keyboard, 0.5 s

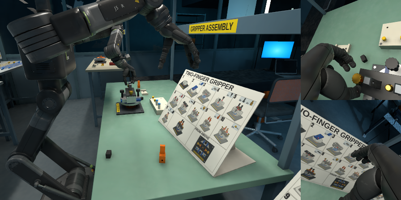R 93 100 607, 0 100 0, 98 0 20, 96, tips 15 -12 123, 21 106 124, 4 106 125, -13 107 122, -28 104 102. L -132 281 1056, 0 100 0, -62 0 -78, 38, tips 15 -21 124, 24 -73 125, 6 -73 125, -10 -40 66, -21 -39 59. Base. Camera 429, 0 35 94, 100 0 0

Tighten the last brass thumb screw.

L> f13 x20 thumb 0 -12 0 index 0 11 0 middle 0 11 0
